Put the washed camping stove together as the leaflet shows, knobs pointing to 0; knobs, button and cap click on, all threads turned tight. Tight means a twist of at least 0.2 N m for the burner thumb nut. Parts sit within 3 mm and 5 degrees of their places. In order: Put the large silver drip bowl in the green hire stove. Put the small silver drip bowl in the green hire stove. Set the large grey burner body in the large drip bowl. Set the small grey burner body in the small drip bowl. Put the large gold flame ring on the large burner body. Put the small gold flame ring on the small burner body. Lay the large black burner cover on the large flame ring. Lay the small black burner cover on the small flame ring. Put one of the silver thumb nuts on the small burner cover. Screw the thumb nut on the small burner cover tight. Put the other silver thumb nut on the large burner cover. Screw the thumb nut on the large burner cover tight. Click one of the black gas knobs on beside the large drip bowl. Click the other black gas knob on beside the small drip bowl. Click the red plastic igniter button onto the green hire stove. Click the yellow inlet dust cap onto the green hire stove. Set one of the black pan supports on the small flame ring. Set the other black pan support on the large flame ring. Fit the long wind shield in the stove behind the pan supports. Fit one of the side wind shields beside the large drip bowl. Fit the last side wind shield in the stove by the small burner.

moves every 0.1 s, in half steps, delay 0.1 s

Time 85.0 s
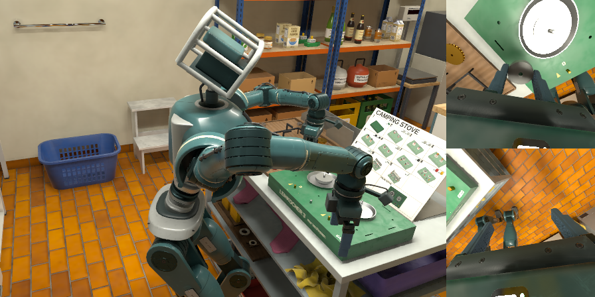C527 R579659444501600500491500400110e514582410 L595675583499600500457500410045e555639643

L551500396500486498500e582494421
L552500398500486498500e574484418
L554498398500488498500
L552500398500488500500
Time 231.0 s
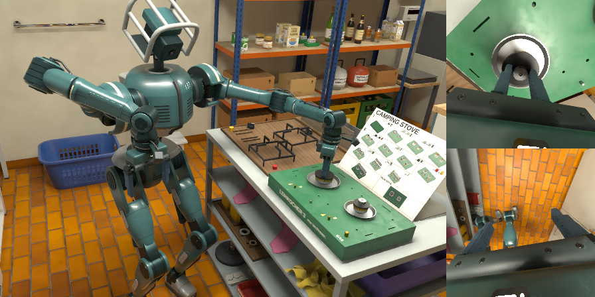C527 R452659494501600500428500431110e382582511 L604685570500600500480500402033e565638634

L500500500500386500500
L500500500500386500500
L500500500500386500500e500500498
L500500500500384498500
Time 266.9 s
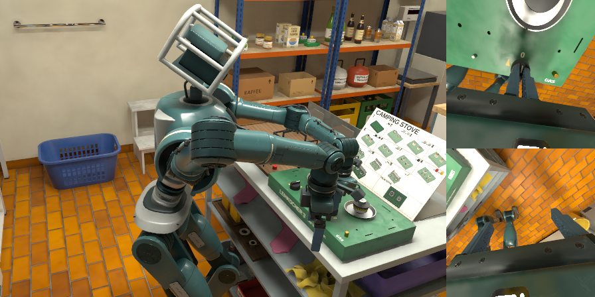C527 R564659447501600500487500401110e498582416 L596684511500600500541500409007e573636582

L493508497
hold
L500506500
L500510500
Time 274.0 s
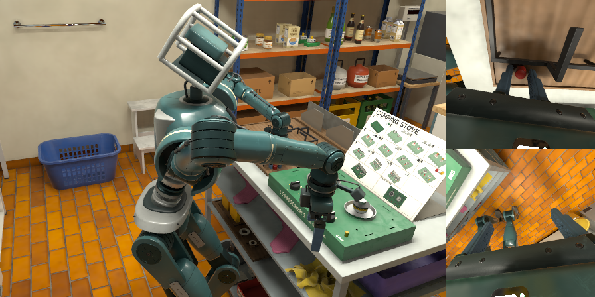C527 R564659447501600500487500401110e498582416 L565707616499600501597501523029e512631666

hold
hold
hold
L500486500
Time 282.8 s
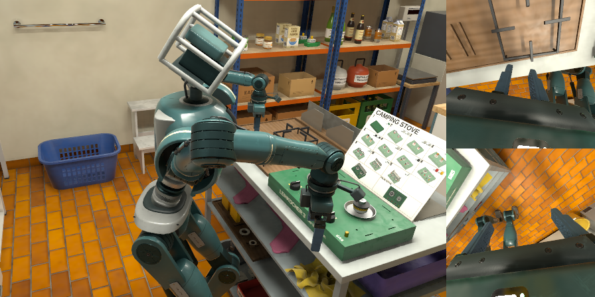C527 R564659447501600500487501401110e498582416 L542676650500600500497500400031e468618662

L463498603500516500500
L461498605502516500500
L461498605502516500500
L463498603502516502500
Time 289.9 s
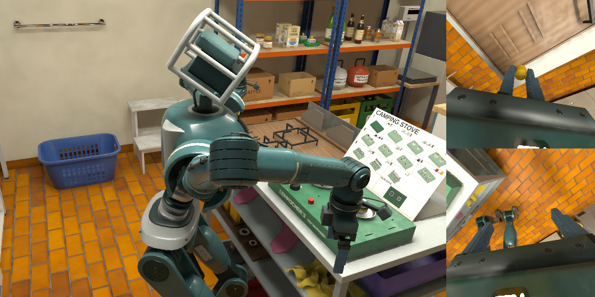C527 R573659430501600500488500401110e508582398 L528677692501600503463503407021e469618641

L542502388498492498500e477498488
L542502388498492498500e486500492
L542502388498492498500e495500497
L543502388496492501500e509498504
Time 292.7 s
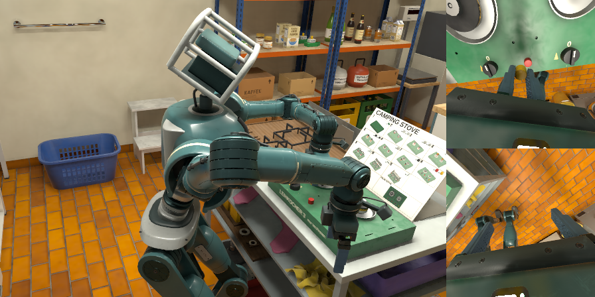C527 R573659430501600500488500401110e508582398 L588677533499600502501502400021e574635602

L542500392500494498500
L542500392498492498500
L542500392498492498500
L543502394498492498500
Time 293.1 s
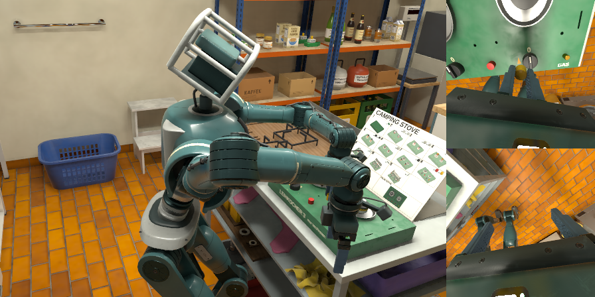C527 R573659430501600500488500401110e508582398 L596677511499600502507502400021e580634579

L539516405498494498500
L534530422498496498500
L521544453e496510448
L510548480
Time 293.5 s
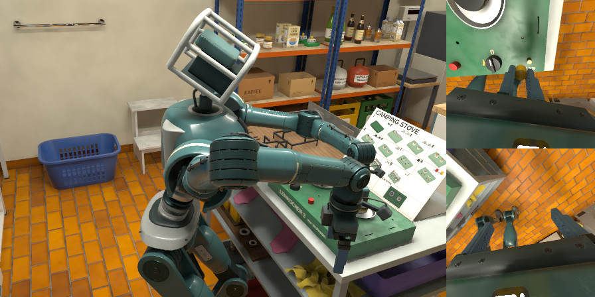C527 R573659430501600500488500401110e508582398 L603681492499600501511501401021e580635562

L506534497
L502514502500498500500
hold
hold
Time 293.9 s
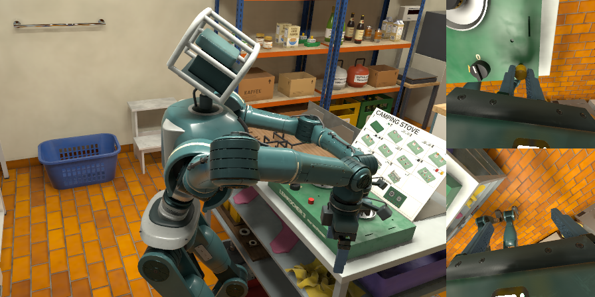C527 R573659430501600500489500401110e508582398 L604686491500600501512501401021e580637561

L498506498
L495510497
L496510499
L498504500
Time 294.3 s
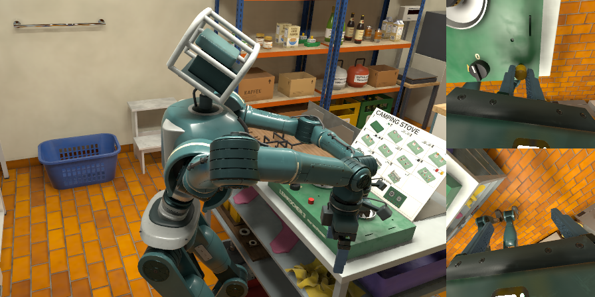C527 R573659430501600500488500401110e508582398 L603688490500600501512501401021e579638561

L500504500
L500508500
L500512500
L500512500
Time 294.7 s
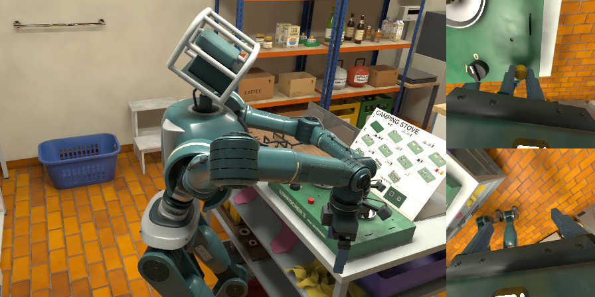C527 R573659430501600500488501401110e508582398 L603689491500600501512501401021e579638561

L500512500
L500512500
hold
hold
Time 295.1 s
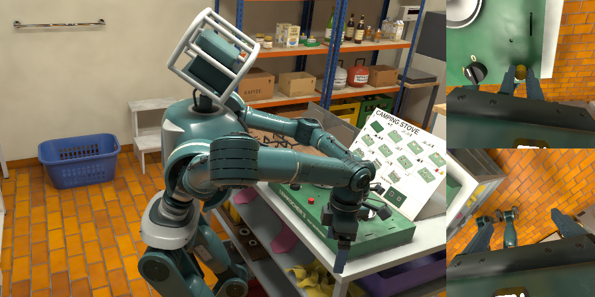C527 R573659430501600500488500401110e508582398 L603691491500600501512501401021e579640561

hold
L500508500
L500516500
L500516500
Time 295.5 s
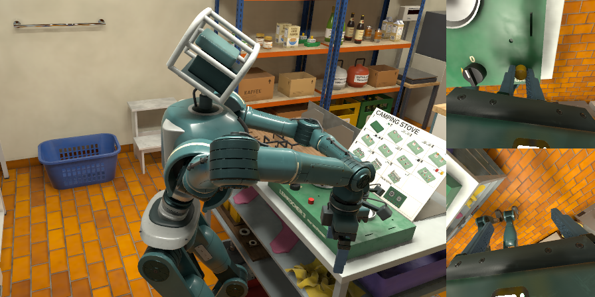C527 R573659430501600500488500401110e508582398 L603693490500600501512501401021e579640561

L500514502
L500514502
L500516502
L500512502
L500506502
L500498502
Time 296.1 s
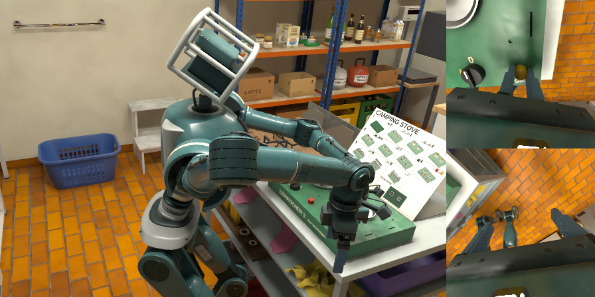C527 R572659430501600500489500401110e508582398 L603693490500600501512501401021e579640561

L500492502
hold
hold
L500490502500500500511
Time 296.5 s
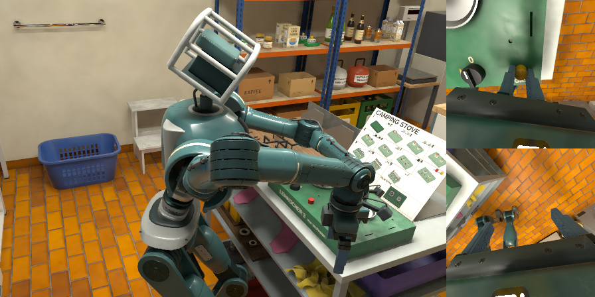C527 R573659430501600500488501401110e508582398 L603693490500600501512501401021e579641561

hold
L498496500
hold
L500498500
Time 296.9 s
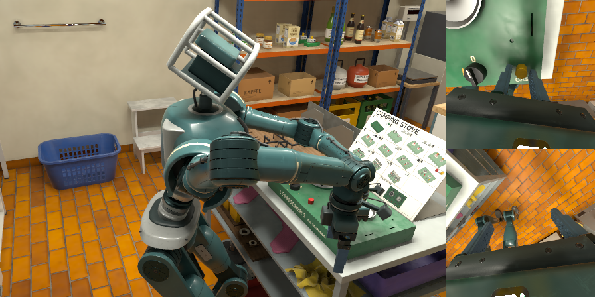C527 R573659430501600500488500401110e508582398 L603692491500600501512501401032e579640562

L500474502
L499450506
L497434529500498500500e508464529
L497436556500496500500
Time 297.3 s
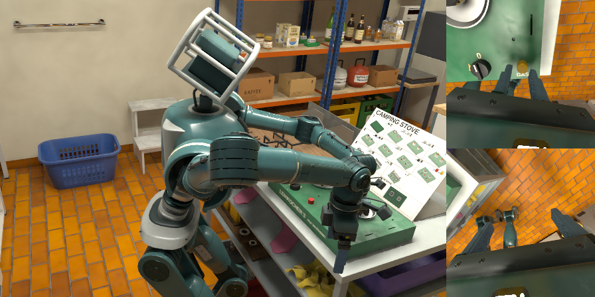C527 R573659430501600500488501401110e508582398 L603683493500600501512501401032e580636564

L494456585500496500500
L491482602500494500500
L491498610500494502500
L489502612500494502500
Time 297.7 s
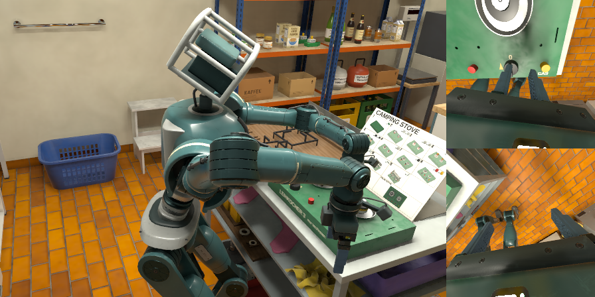C527 R573659430501600500489501401110e508582398 L602677512500600500516500401032e580635583

L489502612500494502500e475500603
L491500612502494500500
L491500610502494500500
L491500610500494502500
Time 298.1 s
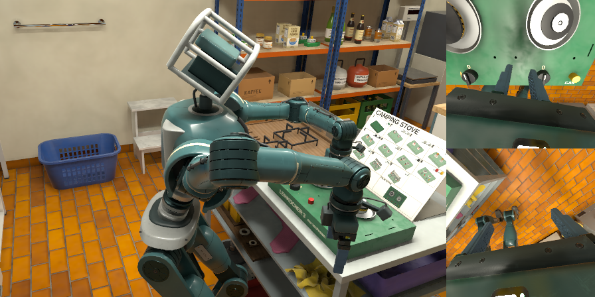C527 R573659430501600500489501401110e508582398 L600677536501600501520500402032e573635605

L491502612500494502500
L491502612500494502500
L491500610500494500500
L491500610500494500500
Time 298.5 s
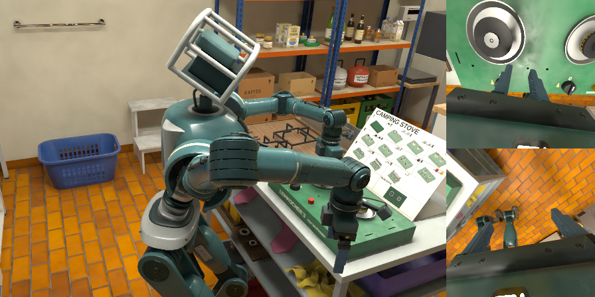C527 R573659430501600500488501401110e508582398 L598677559500600500524500403032e561635623

L491500610502494500500e431486566
L491500610502494502500
L491500610500494502500
L491500610500492500500
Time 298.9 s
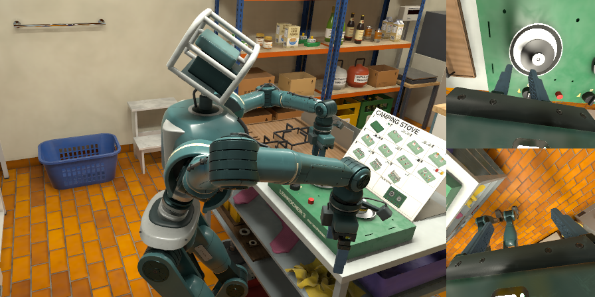C527 R573659430501600500488501401110e507582398 L596677582500600500528500404032e545633637

L491500612500492500500
L491500612500494500500
L493500609500494500500
L493500609502494500500
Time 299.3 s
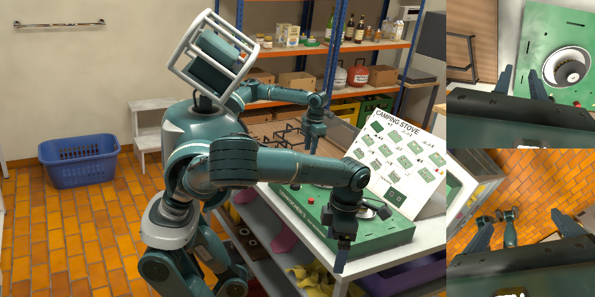C527 R573659430501600500488501401110e507582398 L594677605500600500533500406032e530631644

L491500610502494500500
L491500612500494500500
L491500612500494500500
L491500610502494500500
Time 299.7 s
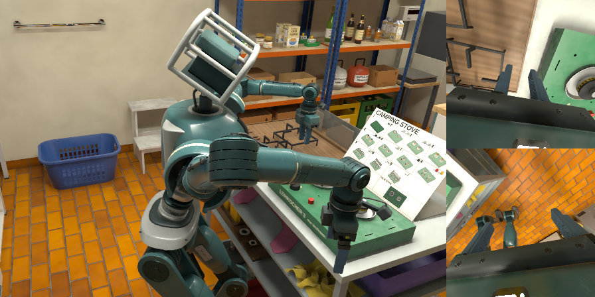C527 R573659430501600500488501401110e507582398 L592677628500600499537499407032e520629648

L493500609502494500500
L493500609500494500500
L491500612500492500500
L491500612502492500500
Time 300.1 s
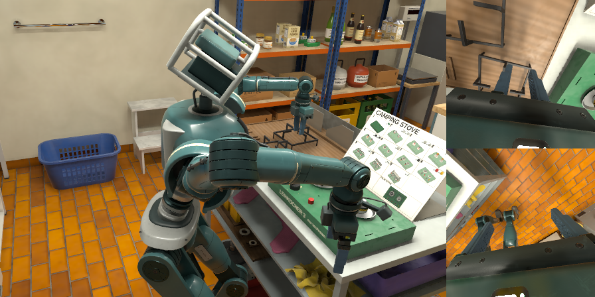C527 R573659430501600500488501401110e507582398 L590677651500600499541499409032e515627648

L491500610502494500500
L492502607502494500500
L492514597
L495528580502496500500
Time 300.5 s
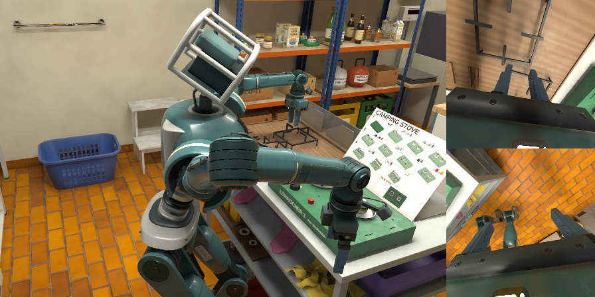C527 R573659430501600500489501401110e507582398 L588678673500600499545499411032e518628648

L497542549
L500544522
L501530506
hold
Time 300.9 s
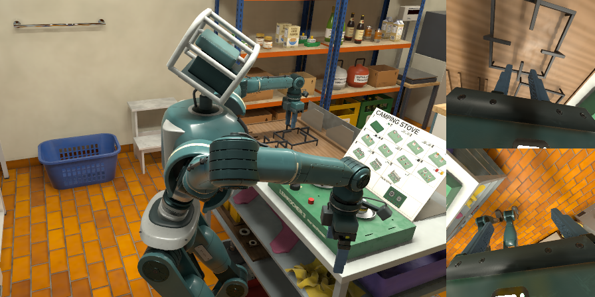C527 R573659430501600500488501401110e507582398 L588686680500600500546500411032e520630647

hold
hold
L499518496500500500490
L499534494
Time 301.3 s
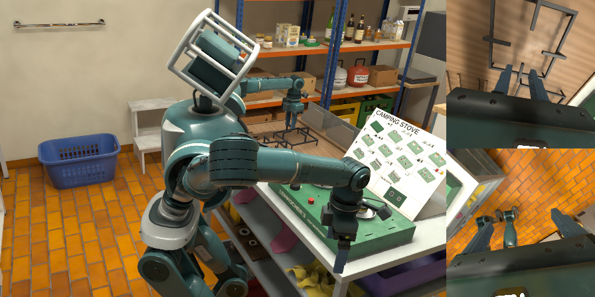C527 R573659430501600500488501401110e508582398 L588687680501600500546500411027e520630648

L497540494
L500532498
L500518500
hold
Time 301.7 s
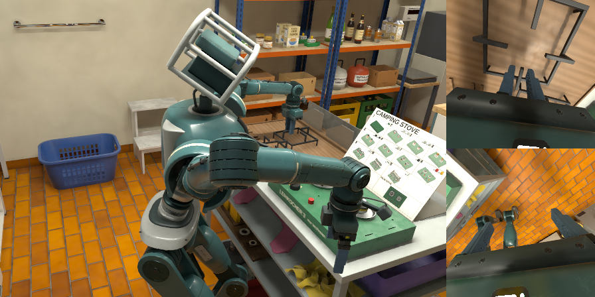C527 R573659430501600500488500401110e508582398 L588694679500600500546500411022e520630647

L500500500
L500500500
L500500500500500500478
hold
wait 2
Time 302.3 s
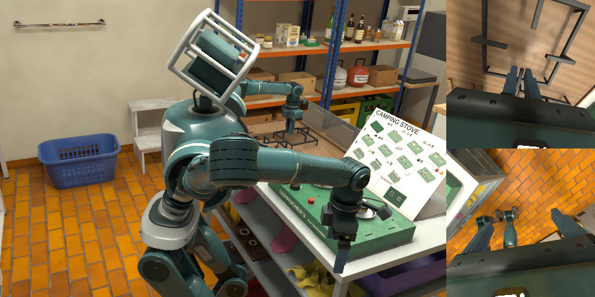C527 R573659430501600500488500401110e508582398 L588694679500600500546500411006e520630647

hold
hold
L500496500
L500476500
L500448500
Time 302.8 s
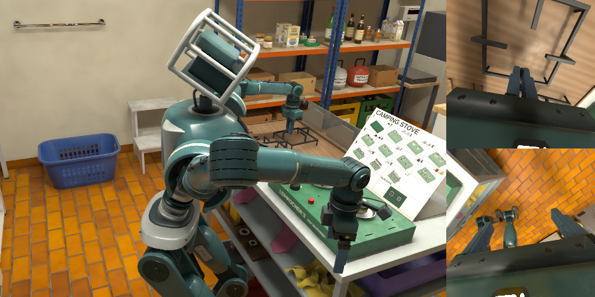C527 R573659430501600500489500401110e508582398 L588693679500600500546500411006e520630647

L502416500
L502396498
L505392485
L507402464
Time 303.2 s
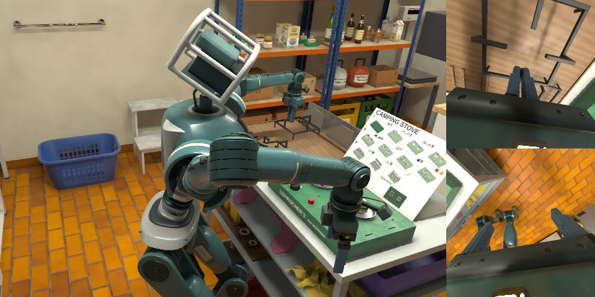C527 R573659430501600500488500401110e508582398 L588674678500600500546500411006e520628648

L513430432
L516462405
L518486391
L517496387
